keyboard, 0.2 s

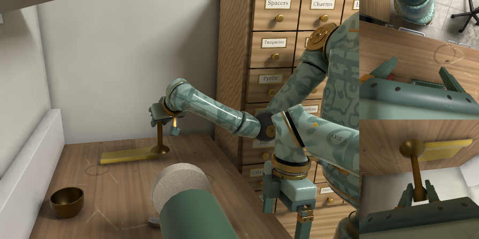R -71 346 971, -37 65 67, -88 -1 -47, 32. L 208 400 500, 0 100 0, 21 0 -98, 110. Camera 484, 0 33 95, 100 0 0

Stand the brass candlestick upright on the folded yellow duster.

R> a41 f4 w25 q3 x31
